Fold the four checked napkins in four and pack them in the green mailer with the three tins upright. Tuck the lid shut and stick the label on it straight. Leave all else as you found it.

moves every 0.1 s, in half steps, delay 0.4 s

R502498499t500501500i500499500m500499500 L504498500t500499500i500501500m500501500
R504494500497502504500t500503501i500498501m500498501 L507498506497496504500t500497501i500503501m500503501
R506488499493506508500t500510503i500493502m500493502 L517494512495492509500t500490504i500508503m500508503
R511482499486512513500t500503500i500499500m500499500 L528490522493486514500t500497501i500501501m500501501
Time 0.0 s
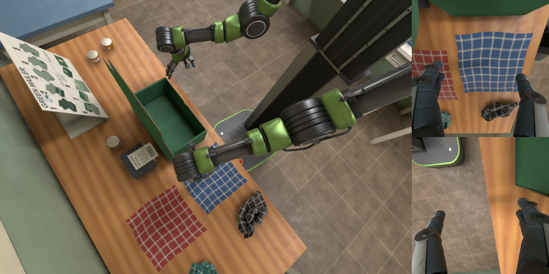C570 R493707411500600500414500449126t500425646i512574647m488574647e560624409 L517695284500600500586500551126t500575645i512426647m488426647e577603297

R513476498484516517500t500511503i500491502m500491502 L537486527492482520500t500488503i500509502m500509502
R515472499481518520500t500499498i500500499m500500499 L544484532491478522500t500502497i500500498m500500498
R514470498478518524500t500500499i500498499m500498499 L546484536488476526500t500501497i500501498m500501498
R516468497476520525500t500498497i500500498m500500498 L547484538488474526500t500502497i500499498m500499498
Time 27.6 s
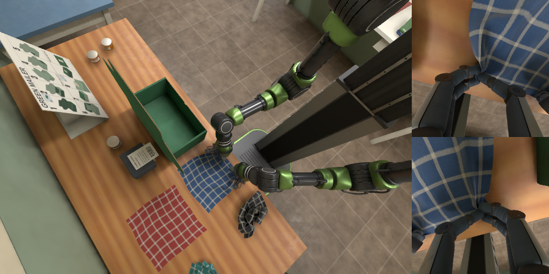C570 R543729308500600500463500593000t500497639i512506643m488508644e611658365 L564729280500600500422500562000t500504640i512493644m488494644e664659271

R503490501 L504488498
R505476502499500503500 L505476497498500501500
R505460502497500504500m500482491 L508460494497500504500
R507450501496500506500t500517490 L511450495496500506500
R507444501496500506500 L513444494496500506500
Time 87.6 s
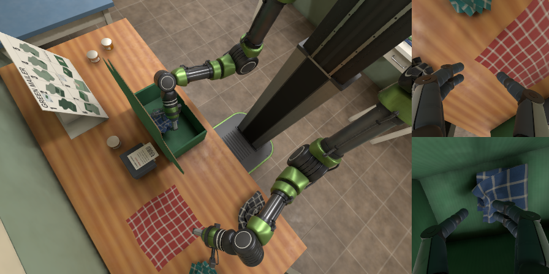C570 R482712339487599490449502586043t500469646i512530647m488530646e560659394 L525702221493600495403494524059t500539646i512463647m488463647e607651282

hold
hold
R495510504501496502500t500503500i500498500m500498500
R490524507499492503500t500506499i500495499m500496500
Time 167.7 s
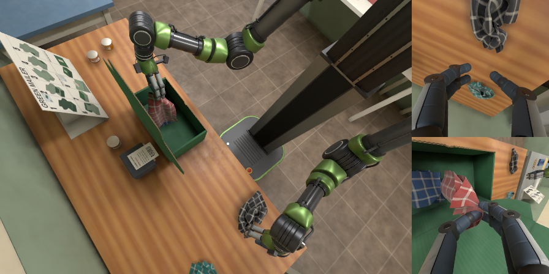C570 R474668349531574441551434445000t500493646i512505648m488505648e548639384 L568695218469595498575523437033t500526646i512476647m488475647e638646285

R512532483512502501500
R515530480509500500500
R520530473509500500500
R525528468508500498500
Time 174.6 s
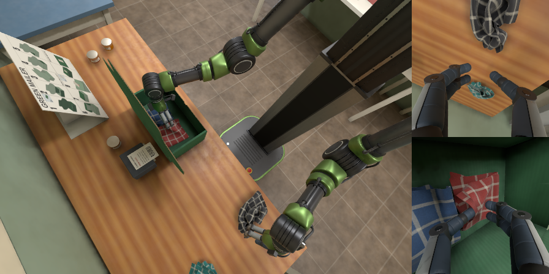C570 R479718341535579449544438435018t500482646i512517647m488517646e548638379 L568695218469595498575523437033t500526646i512476647m488475647e638646285

R500454509498504505500t500498500i500502500
R509444505497508508500m500501500
R515434504496510511500m500502500
R519426507494512512500t500499500i500501500
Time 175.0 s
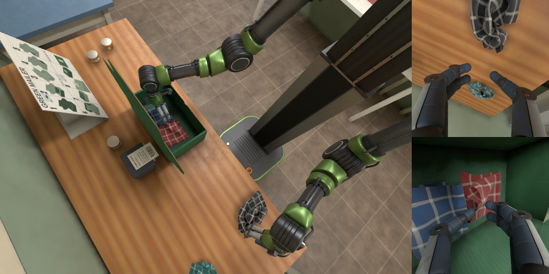C570 R475714346535579449544438435019t500481646i512518647m488518646e547638380 L568695218469595498575523437033t500526646i512476647m488475647e638646285

R519424507493512514500t500498500i500502500
R519426507493512514500t500499500m500501500
R516432506493512512500t500498500m500501500
R513444505494510510500t500499500i500501500m500501500
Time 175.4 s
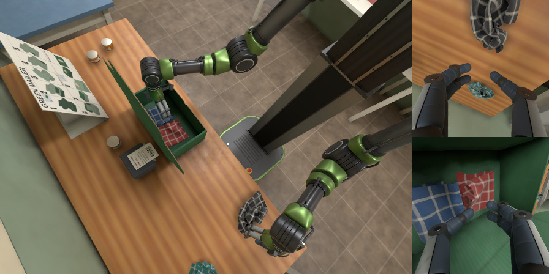C570 R477704347527579446544440434022t500480646i512519647m488519646e554642382 L568695218469595498575523437033t500526646i512476647m488475647e638646285

R511458504495508509500
R508474503
hold
hold
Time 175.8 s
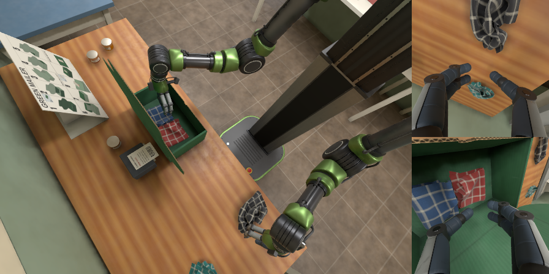C570 R479692348517579441544441433026t500478646i512521647m488520647e562645384 L568695218469595498575523437033t500526646i512476647m488475647e638646285

hold
R499512498501496497500t500498500i500502500m500502500
R497526495502492495500t500496500i500504500m500504500
R497540493506486493500
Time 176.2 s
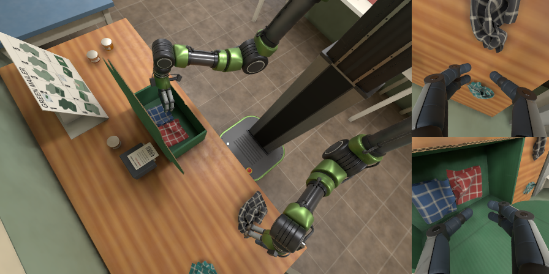C570 R480689348514579440545441433026t500478646i512521647m488521647e564645385 L568695218469595498575523437033t500526646i512476647m488475647e638646285

R496550491507484492500t500497500i500503500m500504500
R494556492507482492500t500498500i500503500
R496562491508480489500t500497500i500504500m500504500
R495564489509480491500t500497500
R495566489509480491500t500497500i500503500m500503500
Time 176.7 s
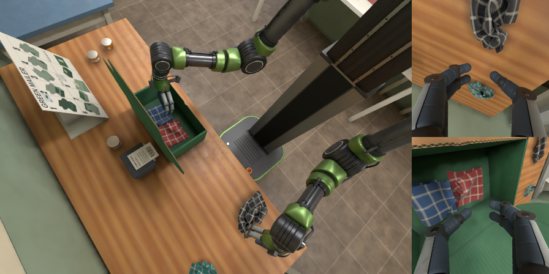C570 R479694347519579442546441434033t500474646i512524647m488524647e561644384 L568695218469595498575523437033t500526646i512476647m488475647e638646285

R495562489507482492500t500497500i500502500m500503500
R498558490507484492500t500497500i500503500m500503500
R500550491506488495500t500497500m500503500
R504542489
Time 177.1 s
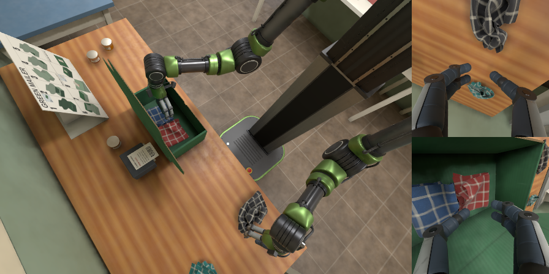C570 R478704346530580449550441437040t500471646i512528647m488528647e554641381 L568695218469595498575523437033t500526646i512476647m488475647e638646285

R509532487502496499500
R514526482
R518522478
R523518474
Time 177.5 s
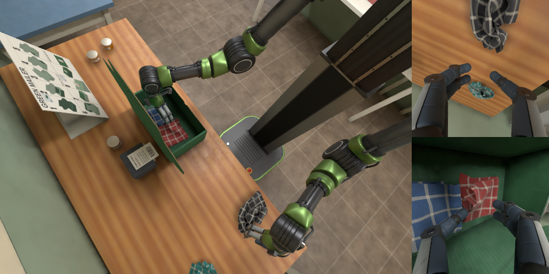C570 R478714344538581455553441439046t500468646i512531647m488531647e547638379 L568695218469595498575523437033t500526646i512476647m488475647e638646285

R523514474
R520510477
R517506485502498499500
R519504493503494496500
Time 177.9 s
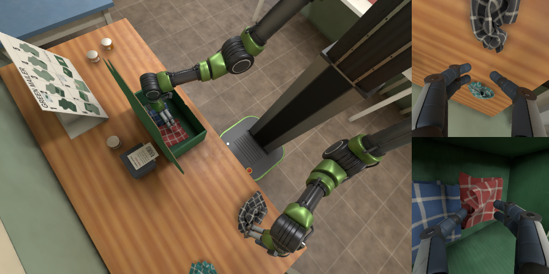C570 R480719341539581456553441439047t500467646i512531647m488532647e547638377 L568695218469595498575523437033t500526646i512476647m488475647e638646285

R521500501506488495500
R523500507510484493500
R523498511512482492500
R525498515511480490500
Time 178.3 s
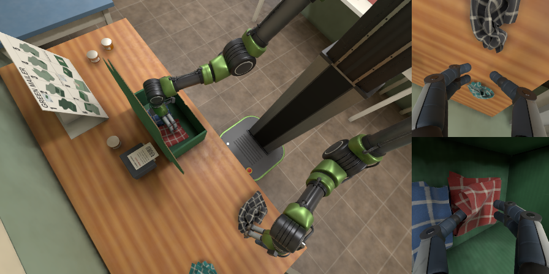C570 R483721337539581456554441439047t500467646i512531647m488532647e549638376 L568695218469595498575523437033t500526646i512476647m488475647e638646285

R526498517509482491500
R526498517509482491500
R526498518509482491500
R525498519508482489500
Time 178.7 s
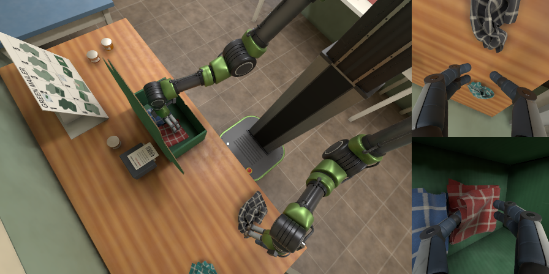C570 R486721339546581465556442441047t500467646i512531647m488532647e548638375 L568695218469595498575523437033t500526646i512476647m488475647e638646285

R523498520506482490500
R522498518506484493500
R518498516505488496500
R513496514505492496500
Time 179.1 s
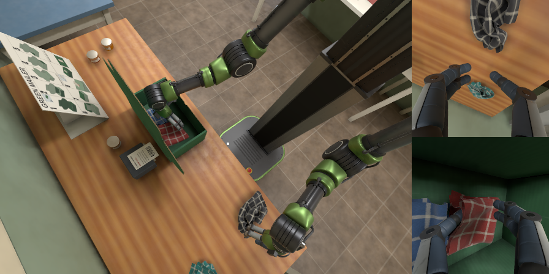C570 R490721342554580474559442444047t500467646i512531647m488532647e548638374 L568695218469595498575523437033t500526646i512476647m488475647e638646285

R501494517
R491492524
R482490533
R476486538
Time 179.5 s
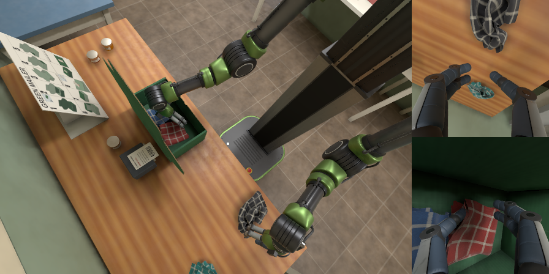C570 R494721345559579481562441447047t500467646i512531647m488532647e548638374 L568695218469595498575523437033t500526646i512476647m488475647e638646285

R476484538
R480480532
R487474519499502503500
R493466508498504505500
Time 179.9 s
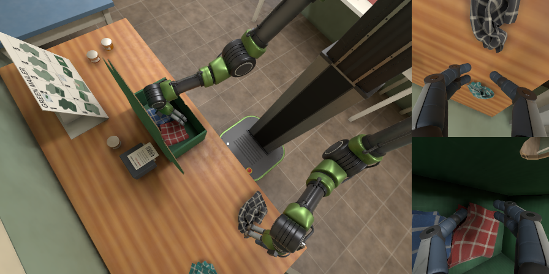C570 R492720349560578483562441448047t500467646i512531647m488532647e547637375 L568695218469595498575523437033t500526646i512476647m488475647e638646285

R496458500495508509500
R496450497493514512500
R495440494490518516500
R495436494486520518500
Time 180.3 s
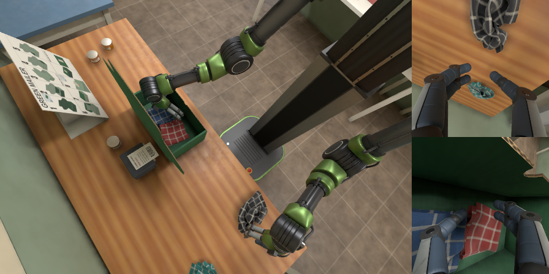C570 R488717353559578482562441447047t500467646i512531647m488532647e546637377 L568695218469595498575523437033t500526646i512476647m488475647e638646285

R494432492487522519500
R492432493485524520500
R492436493487522519500
R494442492486520518500
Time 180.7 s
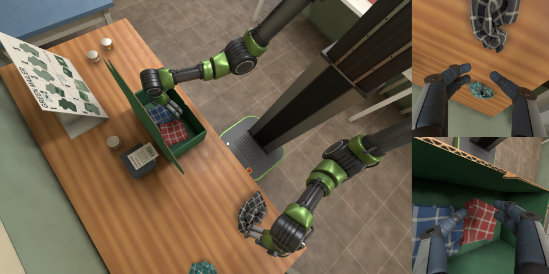C570 R487709352552582475562444445047t500467646i512531647m488532647e553641380 L568695218469595498575523437033t500526646i512476647m488475647e638646285

R495450494489518514500
R496460495492514511500
R498474496494508507500
R501488497497504504500
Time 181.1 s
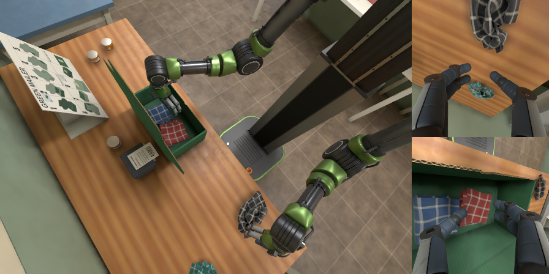C570 R485698351538585462561447441047t500467646i512531647m488532647e560644382 L568695218469595498575523437033t500526646i512476647m488475647e638646285

hold
hold
R501498502
hold
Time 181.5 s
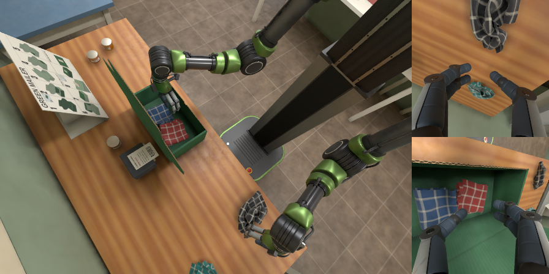C570 R484692350530585456560448439047t500467646i512531647m488532647e562645383 L568695218469595498575523437033t500526646i512476647m488475647e638646285

hold
R510488498498508505500t500501500m500499500 L505498502501494502500
R518478491496516511500i500499500 L508498503502488504500
R527466487494526516500 L512498506504482505500
R534460484493532519500t500501500 L514500507505480506500
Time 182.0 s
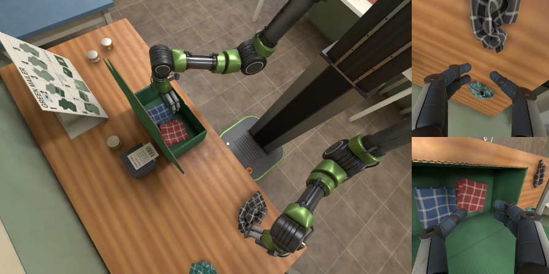C570 R484692350529585456559448439047t500467646i512531647m488532647e562645383 L568695218469595498575523437033t500526646i512476647m488475647e638646285

R538454482494536520500m500499500 L514498507503478507500
R540452481493538523500i500499500 L514498507504476509500
R540452481491540524500t500504499i500496499m500497499 L515498508504474509500
R542454480491542524500t500502500i500498500m500498500 L515500508506474508500
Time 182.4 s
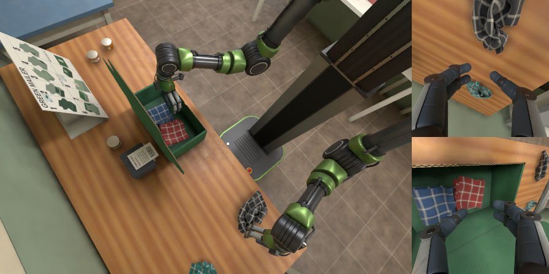C570 R487687348517585451556450433046t500468646i512530647m488531647e570647384 L569695218467594498579526444033t500526646i512476647m488475647e639646286

R543460479491540524500t500504499i500497499m500497499 L516500510506472508500
R543466479491540522500t500501500i500499500m500499500 L516498510506472508500
R542474480489538519500 L519498511506470508500
R540480481487536515500t500499500 L519500511507470510500
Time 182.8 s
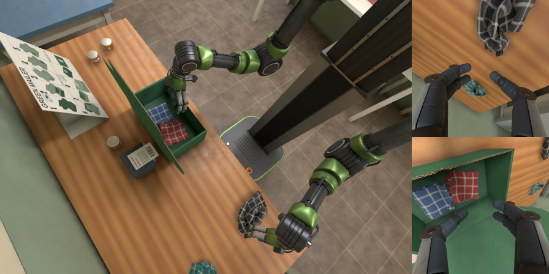C570 R493680344493584446545454423041t500471645i512528646m488529646e583649387 L572695219463593495585531457033t500526646i512476647m488475647e641647287

R538486482485534505500 L519500511507468510500
R538490482484532499500 L519500511507468510500
R538494482481532493500 L519498511507466510500
R540496481480530492500 L519498511507466510500
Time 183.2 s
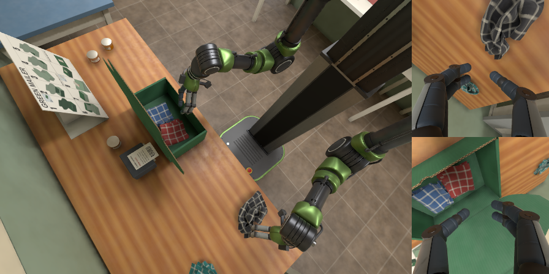C570 R499675341472579446533455417039t500472645i512527646m488528646e595649392 L574694221460591492589537473033t500526646i512476647m488475647e643647289

R541496483480530492500 L519498511505466511500
R542496482480528492500i500501500 L519498511506466513500
R542496482480528492500 L519500511508464512500
R542496482481528493500 L519500511508464512500
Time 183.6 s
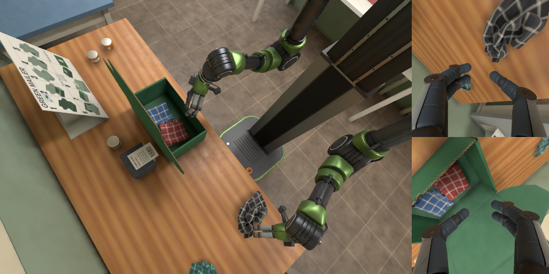C570 R505673337463574444516446417040t500471645i512527646m488528646e600648395 L577694222457589487590543492033t500526646i512476647m488475647e646648291

R542496482481528493500 L516498510507464510500
R544498481481526493500 L516500510507464510500
R542496482480526492500 L513500509508464512500
R542498482480526492500 L513498509508464512500
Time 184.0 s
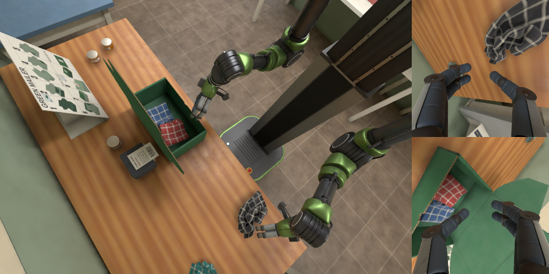C570 R511673334456570443500437422040t500471645i512528646m488528646e604647399 L580694224454587481587549512033t500526646i512475647m488475647e649648294

R542498482480528492500 L513498509508464512500
R542498482481528493500 L512498507508464512500
R542498482481528493500 L512498506506466513500
R541498483483526492500 L510500506507466510500
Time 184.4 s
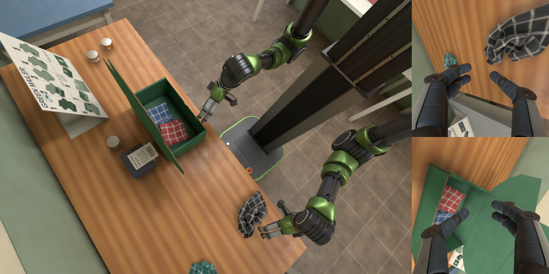C570 R518672331450566443485429431040t500471645i512528646m488528646e607646404 L582694225453585475579553531033t500526646i512475647m488475647e652649296

R541498483483526492500 L510500506508466507500
R539498484480526492500 L507500506509466505500
R538498482480528492500 L506500504512466503500
R536500483480528492500 L505502502513466500500
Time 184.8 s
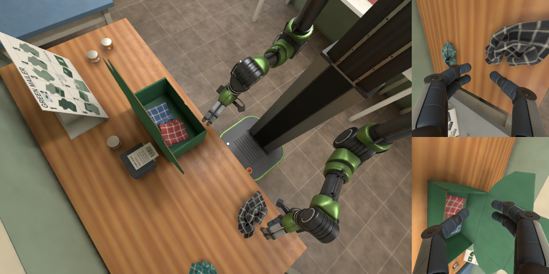C570 R525672328443562446472424442040t500471645i512528646m488528646e608645409 L584694226453583469567556548033t500526646i512475647m488475647e654649299

R536498483480528492500 L505504502515464499500
R534500484480528490500 L505506502516462497500
R534500484477524484500 L504508503518462496500
R533502485475522481500 L505508502518462496500
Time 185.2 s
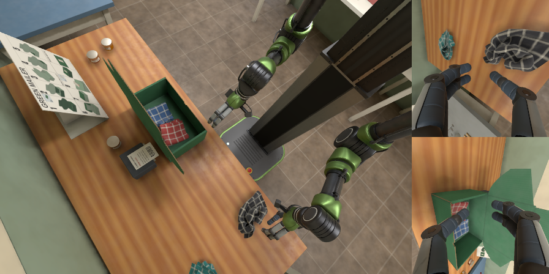C570 R531672325438559449460420456040t500471645i512528646m488528646e608644414 L585695226458584465555554564033t500526646i512475647m488475647e654649299

R533502486474520477500 L505510502519460498500
R533504486471520476500 L505510502519458498500
R534506484470522474500 L504512503521458497500
R534508484469522473500 L504514503520458495500
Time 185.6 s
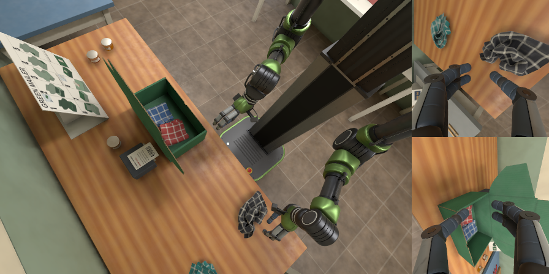C570 R536672322435558451448419473040t500471645i512528646m488528646e606643417 L585696227468588466540546579033t500526646i512475647m488475647e652649297

R534508484469522473500 L503514501518460496500
R533510485469522473500 L503516501519460498500
R533510485467524473500 L504516500519460498500
R533512486467524473500 L504516500519458498500
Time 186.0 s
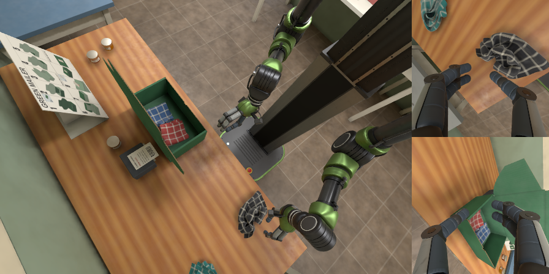C570 R542673319437559450435424493040t500471645i512528646m488528646e607642420 L586698227477592469520536591033t500526646i512475647m488475647e650648294

R533512486467524473500 L504516500518460496500
R531512485467522473500 L503518501518460496500
R529512486469522473500 L503518501518462496500
R529512486470522474500 L504516498517462499500
